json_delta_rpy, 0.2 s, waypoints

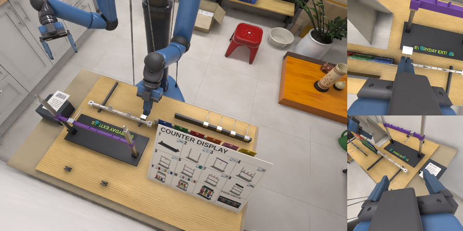R 416 -313 1112, 66 50 -56, 61 -79 0, 94. L 590 108 1028, 49 -7 -87, -16 -99 -1, 3. Base. Camera 985 257 1763, -48 -4 -88, -18 98 5

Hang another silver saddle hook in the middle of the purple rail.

{"right": {"position": {"x": -0.2, "y": -0.1, "z": 0.4}}, "left": {"position": {"x": 37.6, "y": -70.3, "z": 21.5}, "rotation": {"roll": -0.2, "pitch": 0.3, "yaw": -0.6}, "grip": 0.00}, "base": {"forward": 0.3, "left": 0.7, "turn_left": 0.0}}
